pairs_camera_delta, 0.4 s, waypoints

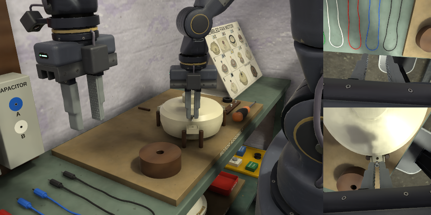R 79 14 739, 2 93 37, 100 0 -6, 8. L -116 15 453, 3 93 36, 56 -32 77, 34. Base. Camera 405, -3 -93 -37

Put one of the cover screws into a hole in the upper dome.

R: position x=+1 y=+3 z=+2 rotation rx=+0.0 ry=-0.1 rz=+0.0 grip=-8 | L: position x=+0 y=+0 z=+0 | base forward=+0 left=+0 turn_left=+0.0
